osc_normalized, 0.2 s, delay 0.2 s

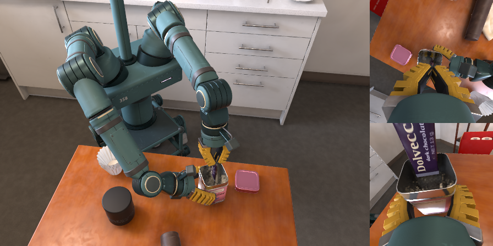R 709 -118 62, 33 84 -44, 93 -36 0, 67. L 715 -102 189, 24 -10 -97, -36 -93 1, 0. Camera 1040 -452 831, -55 41 -73, 60 80 0

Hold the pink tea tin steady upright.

[0.000, 0.000, 0.000, 0.000, 0.000, 0.000, -0.26, 0.002, 0.003, -0.131, 0.000, 0.000, 0.000, 1.00]
